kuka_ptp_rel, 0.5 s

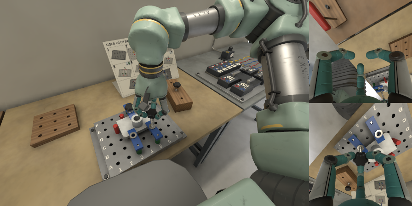R joints 123 35 -101 124 -94 99 -154, 368 -128 160, 0 0 -100, 88 47 0, 31, tips 0 -23 146, 20 12 146, -20 12 146. L joints 134 76 -102 113 -130 150 -11, 342 427 214, 0 0 -100, 98 19 0, 30, tips 0 23 133, 20 -12 132, -20 -12 132. Torso joints 249. Base. Head -22 43. Camera 101 -29 470, 68 -27 -68, -37 -93 0

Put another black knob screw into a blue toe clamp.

R: PTP_REL {A1 -4.12, A2 -0.08, A3 -1.69, A4 2.53, A5 -3.94, A6 -3.44, A7 4.03}
R: GRIP(16.0)
L: GRIP(30.2)
